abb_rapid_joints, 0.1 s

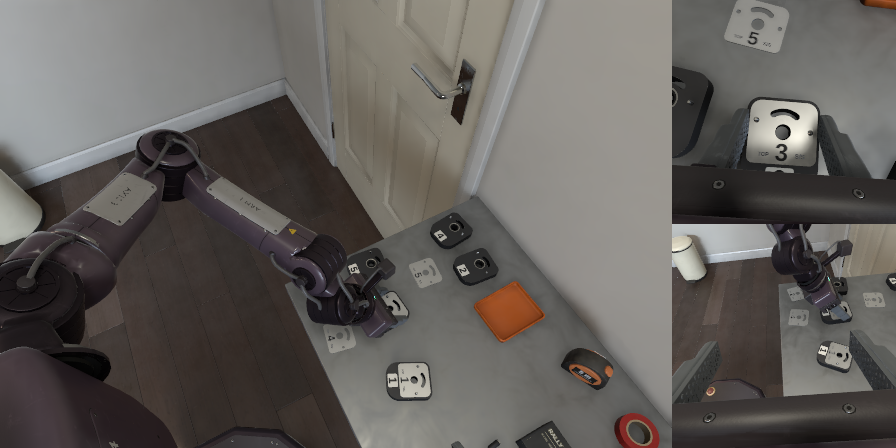R joints 31 67 -17 129 -64 31 -118, 378 -94 289, -1 87 -50, 100 0 -2, 110. L joints 63 53 -89 111 -47 -51 -49, 521 184 32, 59 4 -81, 6 -100 0, 59. Torso joints 723. Camera 313 -88 865, 20 50 -84, 90 -44 -5
T_ROB_R: MoveAbsJ [31.0,66.9,-17.4,128.8,-64.5,30.7,-117.8], vmax, fine, tool0;
T_ROB_R: g_MoveTo 110.0;
T_ROB_L: MoveAbsJ [63.1,52.9,-89.3,111.3,-46.8,-51.1,-49.2], vmax, fine, tool0;
T_ROB_L: g_MoveTo 58.7;
Set_torso [723.2];

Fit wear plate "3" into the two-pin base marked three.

T_ROB_R: MoveAbsJ [31.1,66.8,-17.4,128.8,-64.5,30.7,-117.8], vmax, fine, tool0;
T_ROB_L: MoveAbsJ [63.0,52.9,-89.5,111.0,-46.4,-50.9,-49.6], vmax, fine, tool0;
T_ROB_L: g_MoveTo 68.7;
